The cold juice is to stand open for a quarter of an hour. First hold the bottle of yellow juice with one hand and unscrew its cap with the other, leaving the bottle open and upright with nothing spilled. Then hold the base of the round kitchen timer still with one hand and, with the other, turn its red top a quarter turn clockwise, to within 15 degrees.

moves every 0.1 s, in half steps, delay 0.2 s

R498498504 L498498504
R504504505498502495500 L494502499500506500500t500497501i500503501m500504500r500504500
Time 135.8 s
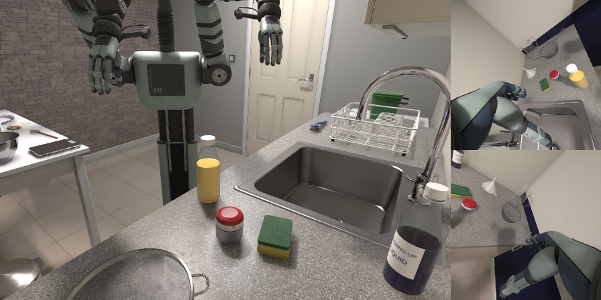C522 R433523406499600500506501400081t513490603i518589604m503590605r489590602e385465480 L528508436501600500495500600080t513510603i518411604m503411605r489410602e482454506

R512516507495506488500 L487510491500514500500t500493501i500507501m500507500r500507500
R521528507491510479500 L475520482500522500500t500490501i500510501m500510500r500510500
R529538509488512471500 L468526476500532500500t500494502i500504501m500502500r500506500
R537546511487514466500 L461532470500540500500t500481501i500511501m500506500r500505500
R542550511484516462500 L458534468499544502500t500499500i500501500m500502500r500501500
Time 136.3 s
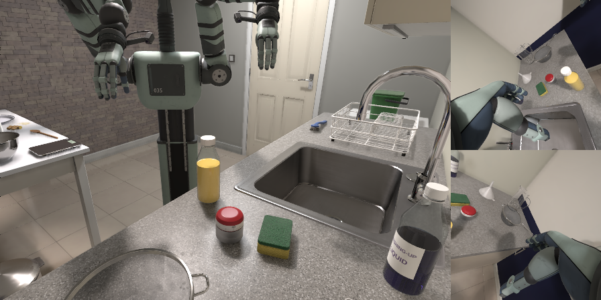C522 R439529407514599494499494400081t513490603i518589604m503590605r489590602e380467477 L524512432501600500512500599070t513502605i518420606m503419605r490419602e485455503

R544554515483518459500 L456538467499546502500t500496500i500501500r500502500
R546556516484518458500 L457538466498546499500t501482498i500509500m500507500r500501500
R547556514482518457500 L455538465498546499500t500504499i500498499m500501500
R547556514482518457500 L455538465500546500500t500491499i500505500m500505500e541526458
R547556514483518459500 L455538465500546500500t500513499i500494499m500497500e545528458
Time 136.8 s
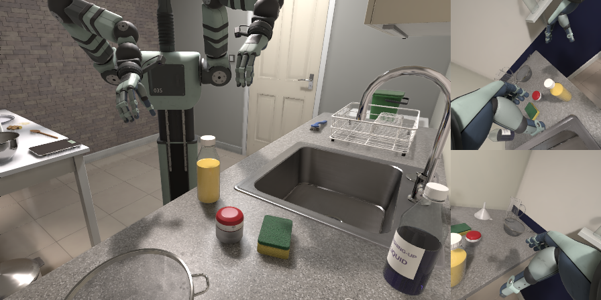C522 R451542409544587477480484403081t513490603i518589604m503590605r489590602e379473471 L513521423501600500549500587049t513487606i518427607m503424605r490421602e491458495

R547556514483518459500 L456538467499546502500t500509499e547532459
R547556514481518458500 L456538467499546502500e547538455
R547556514481518458500e582592462 L457536466500546500500e548546453
R544554515483516459500 L458534468500542500500e544554451
R541548513486516463500 L461532470500538500500e536560454
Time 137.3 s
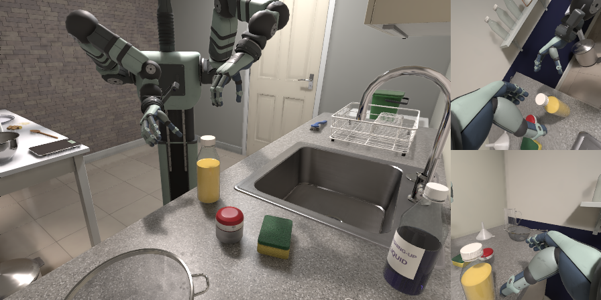C522 R465558412567558455457481412081t513490603i518589604m503590605r489590602e395487460 L501532413500600500582500557063t513498605i518423606m503422605r490422602e503466484

R535540512487514468500 L465526477500532500500e533556459
R529532513489510474500e525608491 L473520483500526500500e527554467
R518524512492508480500e498598492 L479514489498520499500
R507518508496506486500e491564495 L481510492497514501500
R503510506496504491500e499532502 L488506498499508502500
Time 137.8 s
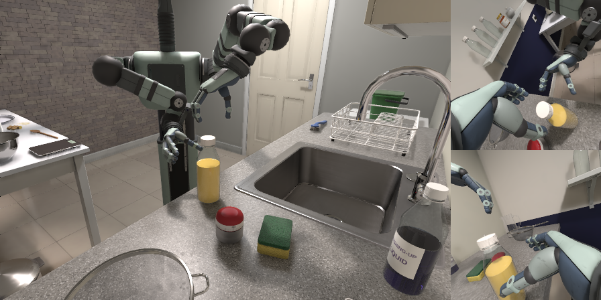C522 R477569414575530440441487420081t513490603i518589604m503590605r489590602e410523454 L492540404500600500596500527064t513499604i518422606m503422605r490422602e513482472

Re500510500
hold
L497498505
hold
hold
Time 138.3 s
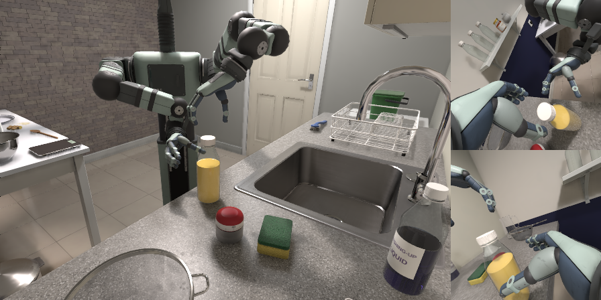C522 R478571414575526439439488421081t513490603i518589604m503590605r489590602e409529454 L491541404499600500597501523064t513499604i518422606m503422605r490422602e514485471

hold
R497498505
R496496507 L494498506
R494496511 L494498508
hold
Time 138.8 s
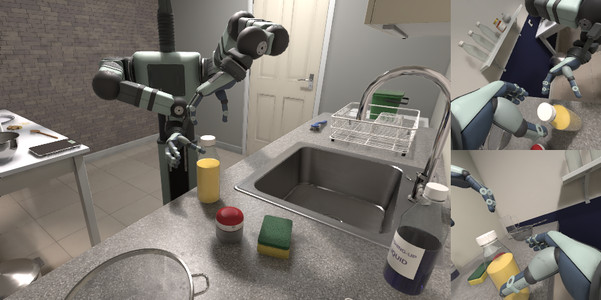C522 R477570414575526439439488421081t513490603i518589604m503590605r489590602e409529454 L490541404499600500597501523064t513499604i518422606m503422605r490422602e513485471

hold
hold
R501498503 L498502504t500499500
R510502494t500503501i500498501m500499500r500499500 L496512503t500496500i500503500m500504500r500504500
R522508484t500508502i500495501m500497500e536450510 L494524503t500494500i500504500m500505500r500505500
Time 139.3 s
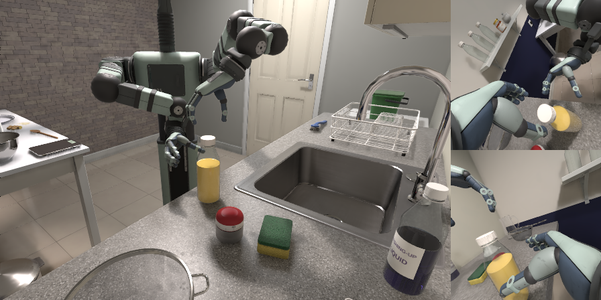C522 R477570415575526439439488421081t513490603i518589604m503590605r489590602e409530454 L490541404499600500597501523064t513499604i518422606m503422605r490422602e513484471

R531510476t500503501i500498501m500499500e541454513 L494532503i500504500m500505500r500505500
R535510473t500498500i500501500e543466516 L495536502t500496500i500501500m500501500
R533508472i500503499e534480516 L495536502t501484499i500508500m500504500
R531508476e526496511 L495532502t500499500i500502500m500501500
R523506483e519502508 L496522503t500503500m500501500
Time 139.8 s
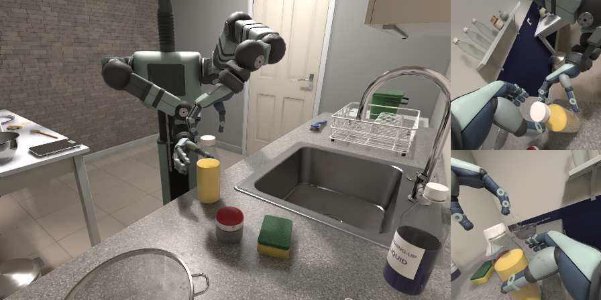C522 R486574407575526439439488421081t513492604i518587605m503588605r489589602e419521458 L489550404499600500597501523051t513491604i518427606m504427605r490427602e510486469

R515504490e511504506 L497514505
R507500495e504504500 L497508505
Re496504498
L496500503
hold
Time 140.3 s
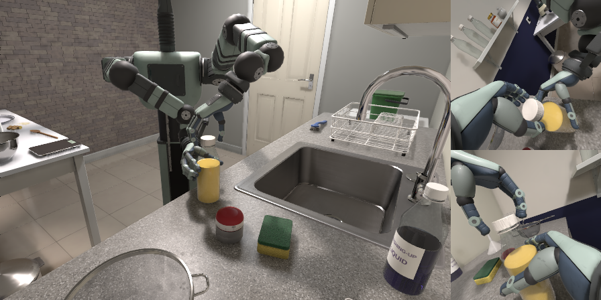C522 R491575404575526439439488421081t513490604i518585606m503588605r489589602e421522459 L489554404499600500597501523052t513493604i518428606m504428605r490427602e510487468

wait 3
Rt500505501i500501500m500498500r500498500 Lt500498500i500501500m500502500r500502500
R497498501t500508501i500498500m500495500r500495500 L498496504501502498500t500495500i500504500m500505500r500505500
Lr500505500
Rt500505500i500498500m500495500r500495500 Lt500495500i500505500m500505500r500505500
R498498504500502500500t500504500i500497500m500495500r500495500 Lt500496500i500505500m500505500r500505500
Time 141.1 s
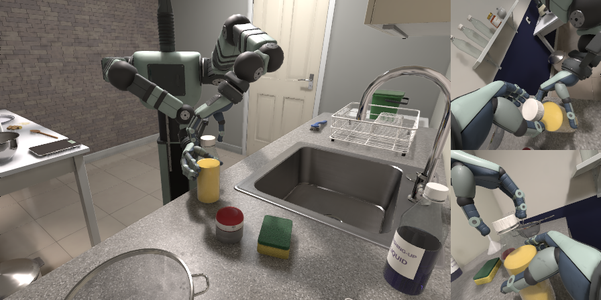C522 R490575404575526439439488421076t513496605i518583606m503585605r490586602e421522458 L489554403500600500597500522047t513491604i518431606m504431605r490430602e510488468

Rt500504500i500496500m500495500r500495500 Lt500496500i500505500m500505500r500505500
Rt500505500m500495500r500495500 Lt500496500i500505500m500505500r500505500
Rt500505500i500497499m500495500r500495500 Lt500496500i500506500m500505500r500505500
Rt500499500i500497500m500495500r500495500 Lt500496500i500501500m500505500r500505500
Ri500496500m500495500r500495500 Lt500494499i500504499m500502499r500506500
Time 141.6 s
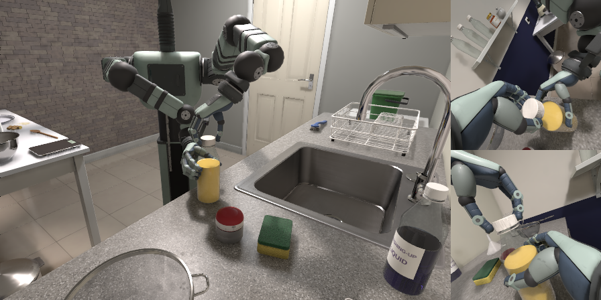C522 R491575404574526438439488422065t513501605i517579606m503579605r490579602e421522458 L489554403500600500597500522036t513486604i518437606m504438605r490437602e510488468

Ri500495500m500495500r500495500 Lt501478495i500513497m500505498
Rm500495500r500495500 Lt503465487i499521494m500509496
Ri500496500m499500500r500495500 Lt504462484i499523493m500512496
Rt500509501m500498500r500499500 Lt504462483i499525491m500514495
Rt500526499i500489500m500494499r500497500 Lt504463484r500502500
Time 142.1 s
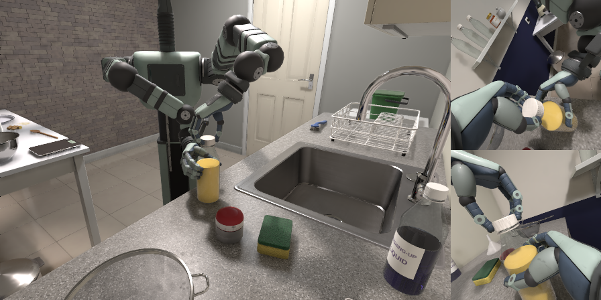C522 R490575404574526438439488422060t513500604i517573605m503572605r490571602e421522458 L489554404500600500597500522030t513482604i518438605m503439605r490444602e510488468

Rt502541493i500480498m501489498r500495500
Rt502542491i500477497m500488498r500493499 Li498526491
Rt502540490i500475496m500486497
Ri499475495m500485497r501492499
hold
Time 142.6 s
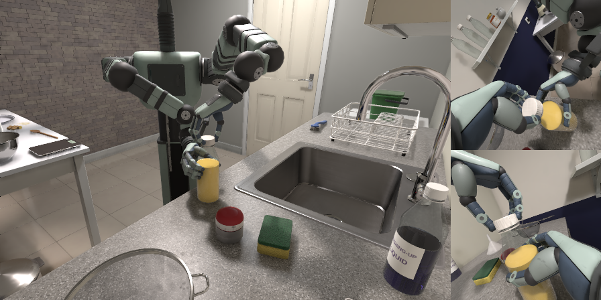C522 R491575404574526438439488422051t513507605i518571606m503571605r489571602e421522458 L489554403500600500597500522029t513481604i519438605m502440605r490446602e510488468

hold
hold
R497498501
hold
hold
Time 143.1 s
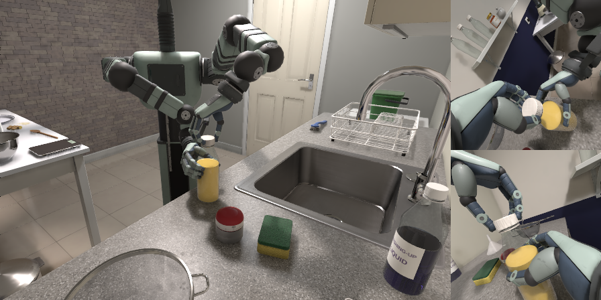C522 R490575404574526438439488422050t513508605i517570605m503569605r490569602e421522458 L489554403500600500597500522029t513481604i519438605m502440605r490446602e510488468

hold
L495498504500486500500
L495498504500466500500
R496498503 L493498505500436500500
L494498503498410499500
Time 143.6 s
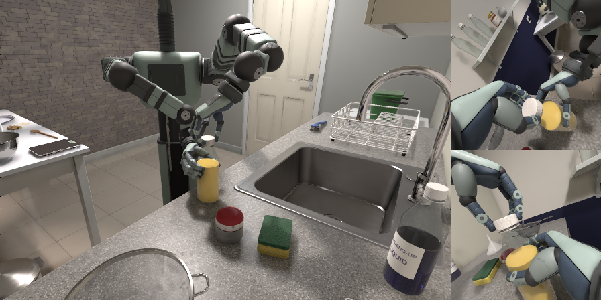C522 R491575404574526438439488422049t513508605i517569605m503569605r490569602e421522458 L489554403500600501595500530029t511481604i519439605m502440605r490446602e506483469

R496498503500500500500 L496498503498400499500t511463484m502515495
L499498502500398500500t514463484
L499498502501398498500e434462547
Re496506498 L497498501501398498500e463468544
L496498503501398498500e480482528
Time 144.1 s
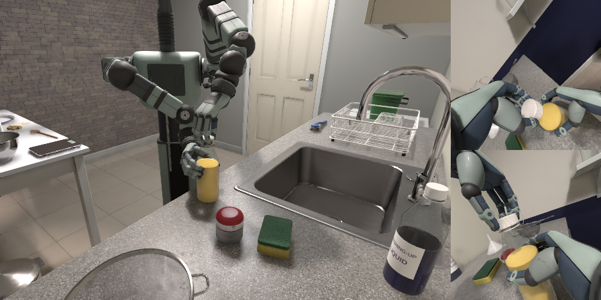C522 R490575404574526438439488421050t513507605i517569605m503569605r490569602e421522458 L489554404499600500548500588029t508481604i520440605m504439605r490446602e488470480

L496498503501398498500e487498507
L495498502500398500500e485516485
L496498500500398500500e479534466
L496498500501398498500e475550450
L496498500500402500500e468566442
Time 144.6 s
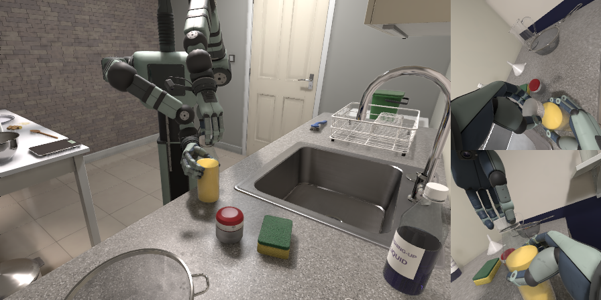C522 R490575404574526438439488422049t513508605i517569605m503569605r490569602e420523458 L489554404500600500454500589030t514482604i519439605m504440605r490446602e481466486

L496498500500414500500e466574445
L496498503500434500500e469574452
L495498504500464500500
hold
L500500504500498500500
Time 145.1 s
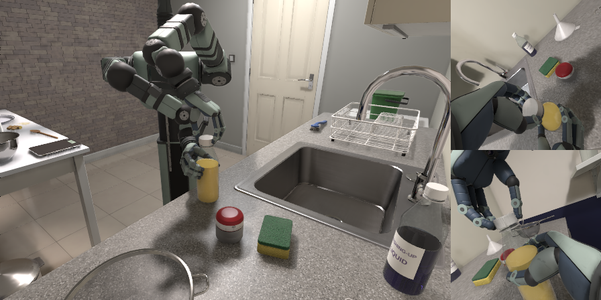C522 R490575403574526438439488422049t514508605i517570605m503569605r490569602e420522458 L488554403501600500403501523030t514482605i519439605m504440605r490446602e473483473

hold
Lt504470489i498519494m500510497
Lt501489498i499507499m500503499
Rt500538489m501488497r500493499 Lt500501500i500499500m500499500
Lr500499500
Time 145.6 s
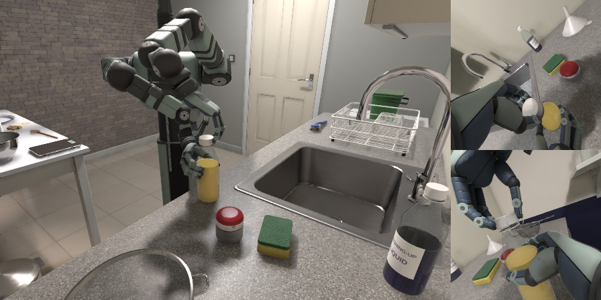C522 R490575404574526438439488422049t514508605i517570605m503569605r490569602e420522458 L488554403501600500402501521030t514482605i519439605m504440605r490446602e472483473

Lm500499500r500498500
Lt501500500i500499500
L499500502500504500500t501502500i500498500m500497500r500496500
L499500502502524501500t500507500i500494500m500493500r500491500
L500498504502548501500t499509500i499491500m500489500r500487500
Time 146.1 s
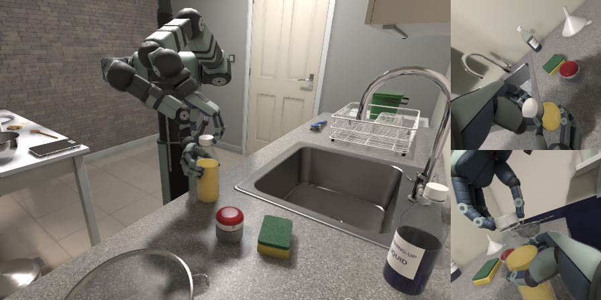C522 R490575403574526438439488422049t514508604i517569605m503569605r489569602e420522458 L488554403501600500402501521035t514485605i519436606m504438605r490444602e472483473

L500498504499572502500t499506500i499493500r500488500
L499498506499588502500t499502500i499497500m500497500r500493500
L497498505499594502500i499501500m500501500
L498498504499594502500
L499498502499594502500
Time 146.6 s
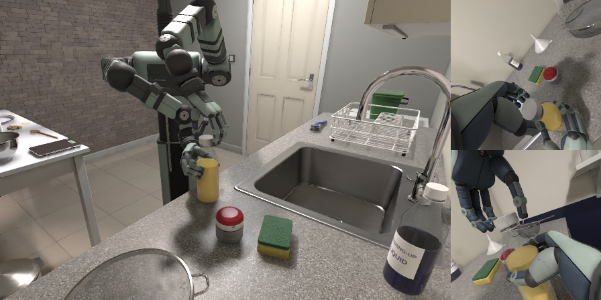C522 R490575404574526438439488422049t513507604i517569605m503569605r489569602e420523458 L488554404501600501433500574051t513492605i518428606m504428605r490430602e489468481

L499500502499596502500
L499500502500596500500
L499498502500596500500
L497498501499596502500
L497498501499596502500
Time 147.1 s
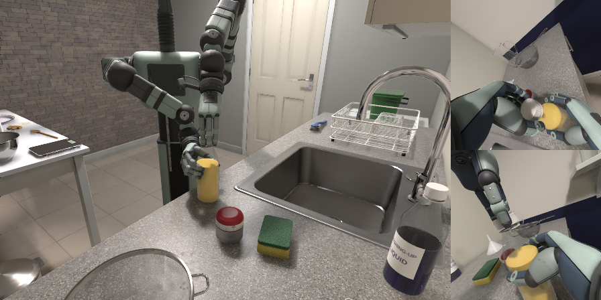C522 R490575404574526438439488422049t513507604i517569605m503569605r489569602e420522458 L489554404500600500508500600050t513492605i518430606m504429605r490430602e508466486

L499498502498594499500
L499500502498592499500
L497498501500588500500
L499498502500574500500
L498500504500544500500
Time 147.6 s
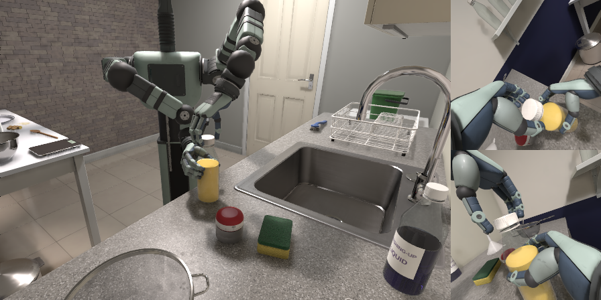C522 R491575404574526438439488422049t513507604i517569605m503569605r489569602e420522458 L489554403500600500583500555050t513492605i518430606m504429605r490430602e521476480

hold
L495496504500502500500
Ri501478496m500488498
hold
hold
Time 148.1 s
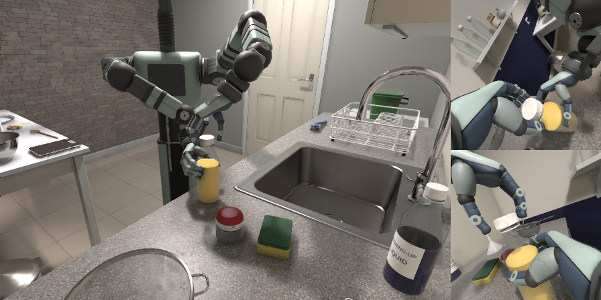C522 R490575404574526438439488422049t513507604i517569605m503569605r489569602e420522458 L489554403500600500598500522050t513492605i518430606m504429605r490430602e521483474

hold
L496500503t500499500i500501500m500502500r500502500
L495502502t500495500i500504500m500505500r500505500
hold
L496498503i500504500m500505500r500505500
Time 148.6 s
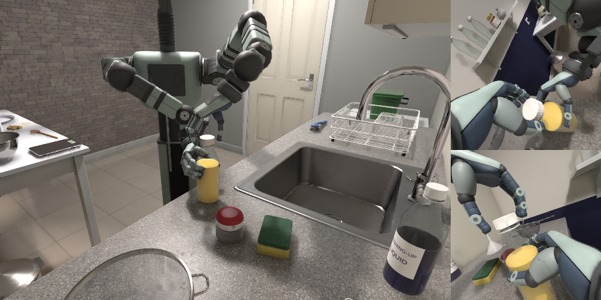C522 R490575403574526438439488422049t512507604i518569605m503569605r490569602e420523458 L489554403500600500598500522049t513492605i518430606m504430605r490431602e521484474

Lt500496500i500505500m500505500r500505500
Lt500496500i500505500m500505500r500505500
Lt500496500i500506500m500505500r500505500
Lt499501500i500506500m500505500r500506500
Li500502500m500505500r500505500
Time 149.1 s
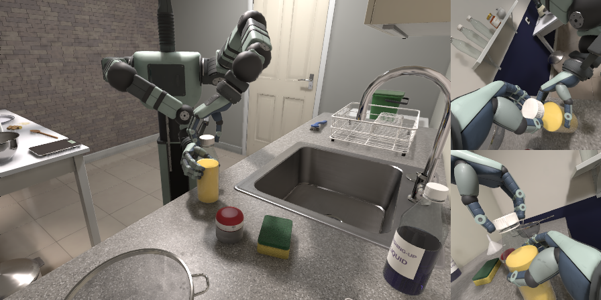C522 R490575403574526438439488422049t512508604i518569605m503569605r490569602e420522458 L489554403500600500598500522036t513486605i518437606m504438605r490438602e521484474

Lm500506500r500506500
Lt501490498i500506498m500502499
Lt502474494i499514496m500505498
Lt503468491i499518495m500507497
R498498504 Lt502470491m500508497
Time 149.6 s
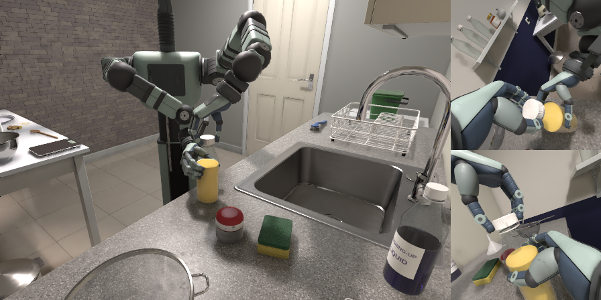C522 R490575403574526438439488422049t512507604i518569605m503569605r490569602e420522458 L488554403500600500598500522034t513488605i518440606m504443606r490446602e521484474

Li499519495m500509497r500501500
L496496503t502471491
Li499520494
Rt503538490i499478496
hold
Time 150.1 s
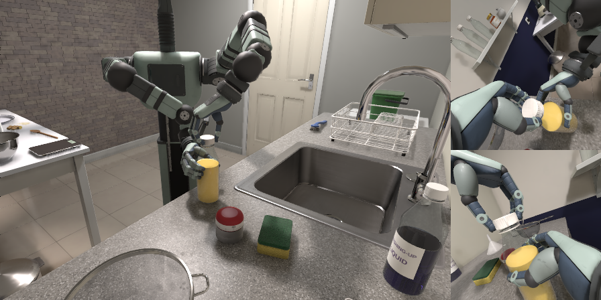C522 R491575403574526438439488422049t512508604i518569605m503569605r490569602e420522458 L489554403500600500598500522030t513484604i517440606m503442606r490448602e521484474

hold
L499498502500474500500
L499496502500446500500
L496496503500426500500
L496496503500410500500e490454536
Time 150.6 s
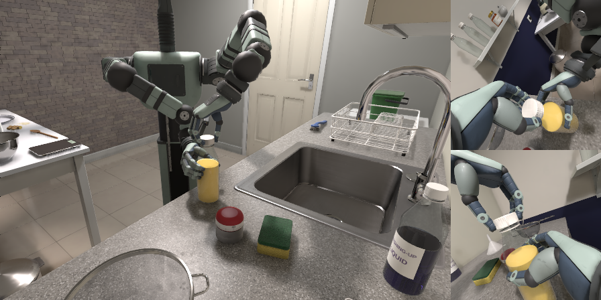C522 R491575403574526438439488422049t513508604i518569605m503569605r490569602e420522458 L489554403500600500595500530030t512484604i517440606m503442606r490448602e521482475

L499496502501404498500
L499496502499402497500t504469490i500521493m501511496
L497496501498402499500t504466487i500523492m501512495
L497496501500402500500t505464486i499524492
L499494502501402498500t505461483i498525490m501513494
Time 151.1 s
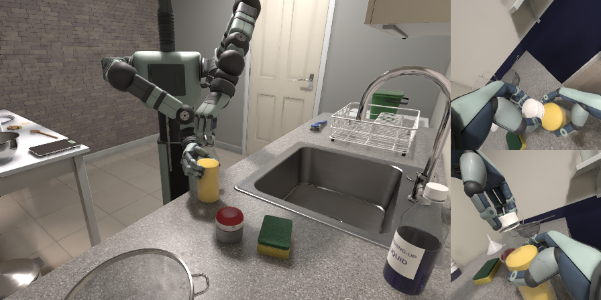C522 R491575404574526438439488422049t513508604i518569605m503569605r489569602e420522458 L489554403500600500533500594030t512484604i519441606m503442606r490448602e512467485

L499494502499402497500i497525490
L501494503498402499500t506462484m500514494
L501494503500400500500t508462484
L501494503500400500500
L501494503501404498500
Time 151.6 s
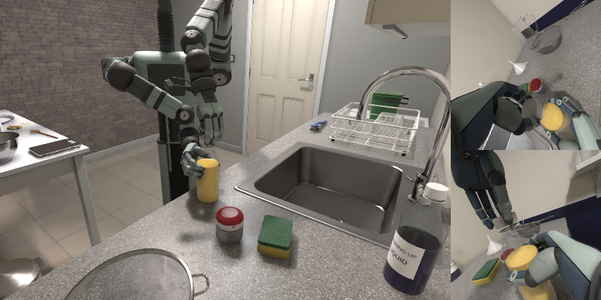C522 R490575403574526438439488422049t513507604i518569605m503569605r489569602e420522458 L489554403500600500452500588029t510483604i520441606m504441606r490448602e493467483

L500496504501420498500
L498498504498438499500
L500488504498466499500
L500476504e487516491
L500464504e496506495
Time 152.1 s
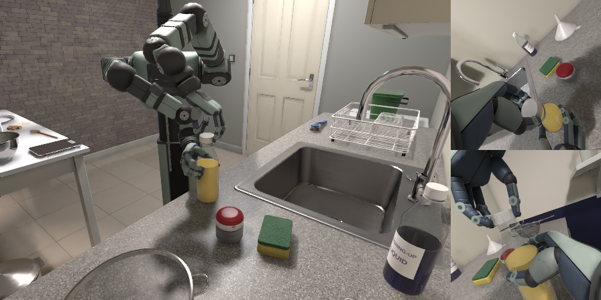C522 R490575403574526438439488422049t514507604i518569605m503569605r489569602e420522458 L489553403500600500403500523029t512484604i518441606m502442605r490448602e473482473

L500460504e497504496
L500474504
hold
L499498502
hold
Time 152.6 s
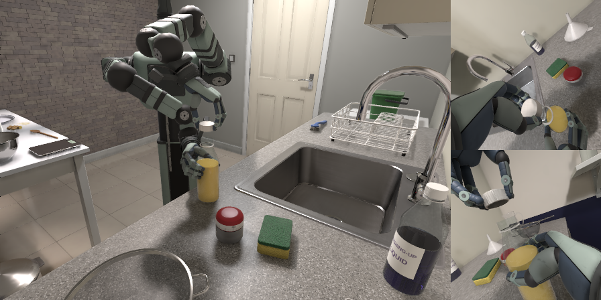C522 R490575404574526438439488422049t514507604i518569605m503569605r489569602e420523458 L489545403500600500402500521029t513484604i518441606m502442605r490448602e474481474

hold
hold
hold
Rt500538490m501488497r501493500 L500500504
L502500505500498500500
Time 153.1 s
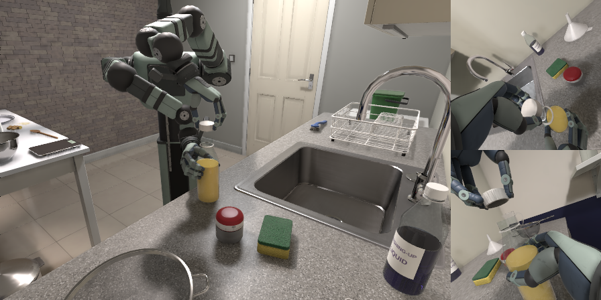C522 R490575404574526438439488422049t514507604i518569605m503569605r489569602e420523458 L489545403500600500402500522029t513484604i518441606m502442605r490448602e473481474

hold
hold
hold
R490490490 L518498496
R482482474e480484491 L538500489
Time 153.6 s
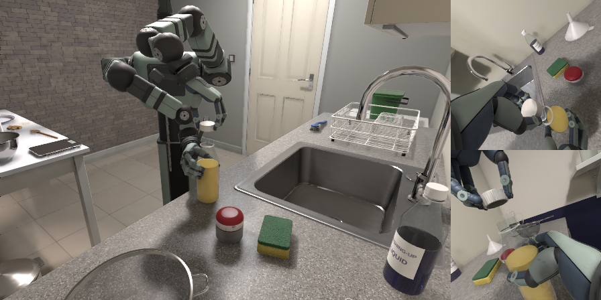C522 R490575403574526438439488422049t512508604i518569605m504569605r490569602e420523458 L490545403500600500402500521029t513484604i518441606m502442605r490448602e474482473

R477484458e480482491 L558504481500502500500
R472490451t504538490 L571510477
R469492447 L574532476500506500500
R471494448 L569558480500512500500
R470496450 L553578485500516500500
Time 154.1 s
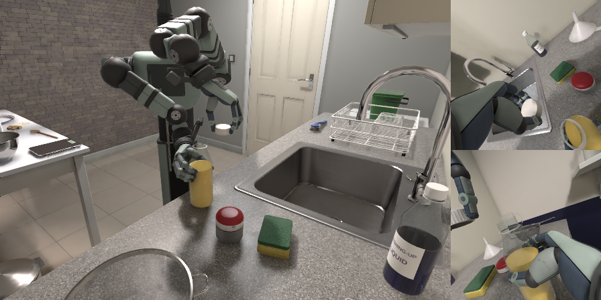C522 R485573393574526438439488422049t511508604i518569605m504569605r490570602e416518456 L504547398500600500402500522029t513484604i518441606m502442605r490448602e483484469

R468494449 L537590490498518499500t503462484i498526490m502514495
R467494448 L529596493498520499500
R467496448 L528596494500518500500
R468496449t505538490 L523590494500514500500t502461483i504525491m502513495
R468498449 L518582496498512499500
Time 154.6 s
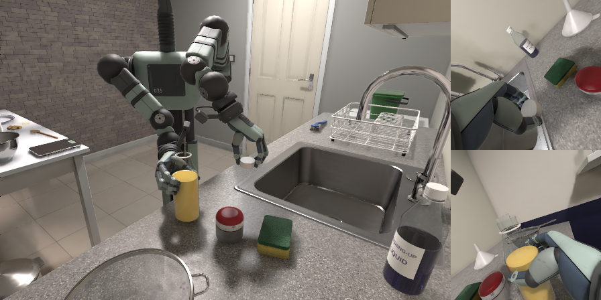C522 R478573379574526438439488422049t512508604i518569605m504569605r490569603e414517456 L516568393500600500407500536030t514484605i512441605m502443605r490448602e493490465

R468500449 L512570499498508499500t500461483
R472502455 L504556502
R478506470 L499540502
R484508483 L498528504
R491504495 L499512506
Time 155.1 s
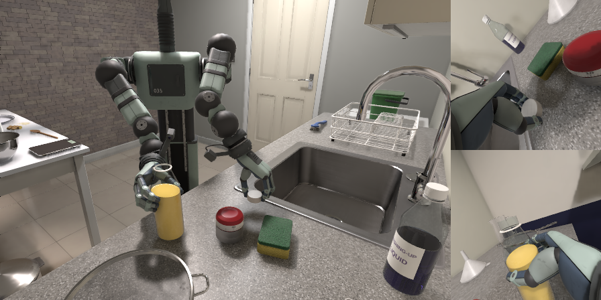C522 R470574363574526438439488422049t514507604i518569605m504569605r490569603e413523455 L521592392500600500411500545030t513484604i514440605m502443605r490448602e497504460

Lt501461484i503526491
hold
hold
Lt501468489i502522493m502511496
L499498502500502500500t501472491i502520494m502511496
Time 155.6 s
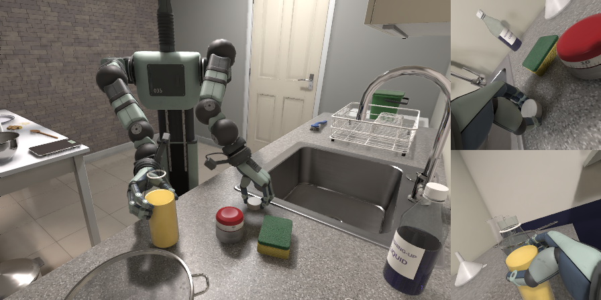C522 R469575361574526438439488422049t514507604i518569605m504569605r490569603e413525455 L521595392500600500411500545030t511484604i515440606m503442605r490448602e498505459

L499500502t503472491
L498504504t505472491
L498508504t507471491
L498508504t508470491
L498498504t508468489i497520493m500513495
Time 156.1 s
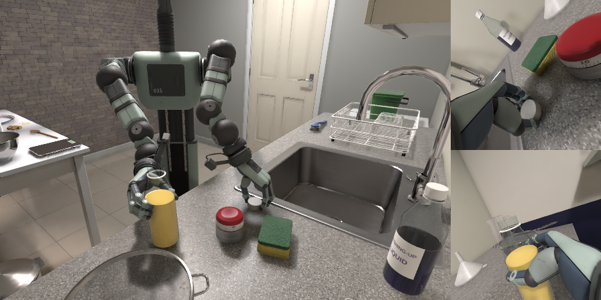C522 R468575361574526438439488422049t514507604i518569605m504569605r490569603e413525455 L521595392500600500411500545030t506484604i519442606m504440606r490448602e498505459

Lt509465487i497521492m500514495
hold
R498496504t501539490r500493499
Li500522492m501512496
hold
